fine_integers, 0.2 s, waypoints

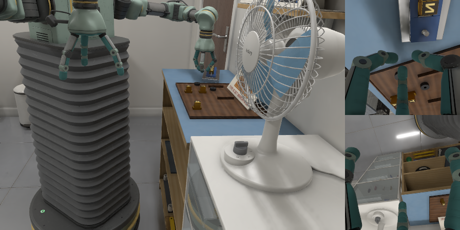R 384 -240 199, 0 0 -100, 0 100 0, 142, tips 0 -82 147, 71 41 147, -71 41 147. L 375 445 65, 1 0 -100, 65 76 0, 24, tips 0 26 144, 15 -8 143, -14 -8 143. Base. Camera 950 -710 391, -49 77 -41, 83 55 5
38433,-23961,19870,-1,-31390,17,14210,0,-8182,14668,7070,4081,14674,-7069,4079,14674,37488,44543,6528,10907,29391,30,2379,0,2595,14415,1504,-839,14276,-1436,-815,14301,0,0,0

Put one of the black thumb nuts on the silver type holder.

38412,-23961,19888,0,-31391,0,14210,0,-8180,14669,7067,4080,14675,-7068,4079,14675,38821,39008,5981,8043,30312,26,2166,0,1995,14314,1104,-639,14176,-1036,-615,14201,2,-7,0
